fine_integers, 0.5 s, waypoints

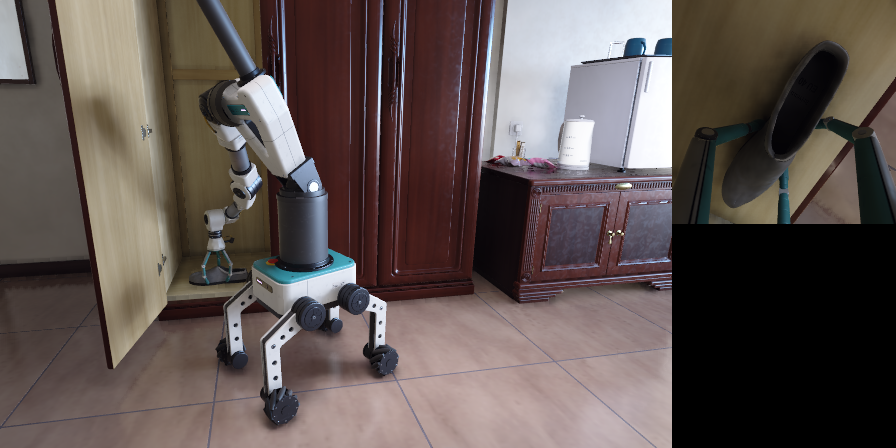R 51 -690 119, 0 0 -100, 42 91 0, 77, tips 0 -39 202, 36 22 199, -47 26 203. Base. Camera 708 1162 906, -56 -78 -27, -81 58 0
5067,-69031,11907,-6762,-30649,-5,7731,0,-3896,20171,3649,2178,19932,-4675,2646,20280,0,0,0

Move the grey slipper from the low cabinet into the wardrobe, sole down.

5027,-68963,11836,-6764,-30661,3,11188,0,-5742,20260,5471,3202,19933,-5763,3297,20278,-2,-4,0
